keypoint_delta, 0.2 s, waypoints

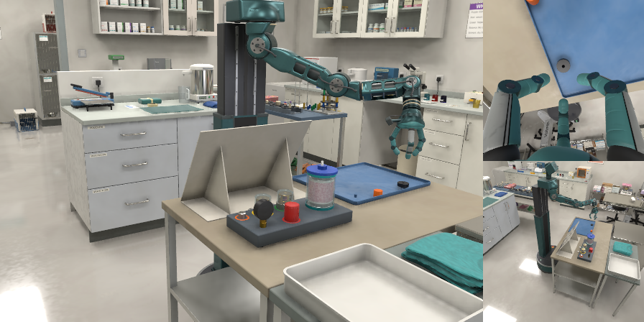R 607 371 1518, 0 100 0, 22 0 97, 52, tips 0 -34 153, 30 17 152, -29 17 152. Base. Camera 508, 0 26 97, 100 -1 0

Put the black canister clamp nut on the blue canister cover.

R500522500500501504498501496t500500500i500500500m500500500 B500500500
